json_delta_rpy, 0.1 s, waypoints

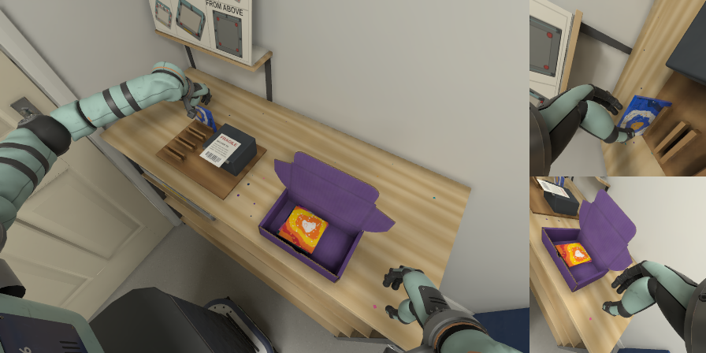R 447 -229 178, -7 12 -99, 88 48 0, 26, tips 13 20 105, 18 59 105, 3 58 105. L 569 466 105, -5 34 -94, -99 -13 0, 37, tips 13 -14 104, 17 -64 105, 3 -63 105. Base. Camera 281 -133 646, 36 40 -84, 68 -73 -6

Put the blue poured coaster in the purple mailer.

{"right": {"position": {"x": 0.1, "y": 0.0, "z": -0.2}, "rotation": {"roll": 0.0, "pitch": -0.2, "yaw": 0.3}, "thumb": {"thumb_x": 0.2, "thumb_y": 0.0, "thumb_z": 0.1}, "index": {"index_x": 0.9, "index_y": 1.0, "index_z": -0.1}, "middle": {"middle_x": 0.0, "middle_y": -0.1, "middle_z": 0.5}}, "left": {"position": {"x": 0.0, "y": 0.4, "z": -13.9}, "grip": 0.33, "thumb": {"thumb_x": 0.0, "thumb_y": -5.3, "thumb_z": 0.0}, "index": {"index_x": 0.0, "index_y": 5.4, "index_z": 0.0}, "middle": {"middle_x": 0.0, "middle_y": 6.4, "middle_z": 0.0}}, "base": {"forward": 0.2, "left": -0.2, "turn_left": 0.0}}
